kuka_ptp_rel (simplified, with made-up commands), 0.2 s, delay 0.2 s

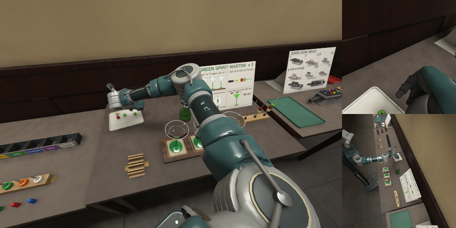R joints 92 30 -114 79 54 -83 153, 687 -211 906, 42 4 -90, 8 -100 0, 19, tips 15 23 125, 15 70 125, 6 43 74, -10 40 66, -22 39 60. Torso joints 693. Base. Head -38 46. Camera 119 -53 1415, 55 -43 -72, -61 -79 0

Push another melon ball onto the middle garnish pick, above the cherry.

PTP_REL {A1 -1.44, A2 -0.93, A3 -0.01, A4 -1.98, A5 -0.60, A6 1.05, A7 0.00}
GRIP(18.6)
